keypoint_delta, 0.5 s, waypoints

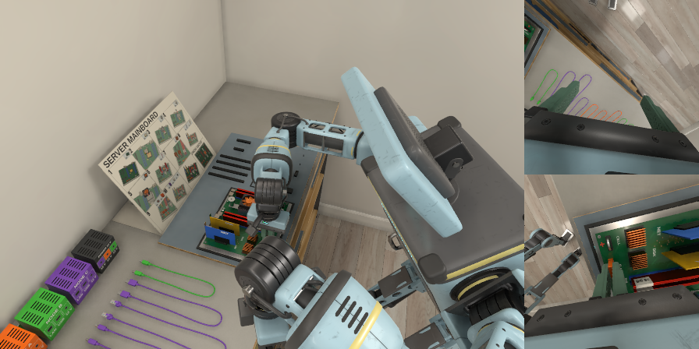R 20 891 651, 0 100 0, -95 0 32, 6. L 10 647 269, 0 100 0, 18 0 -98, 110. Base. Camera 947, 0 69 72, 100 0 0

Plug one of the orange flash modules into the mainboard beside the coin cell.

R500510500495499502506499499 L500500500 B500500500
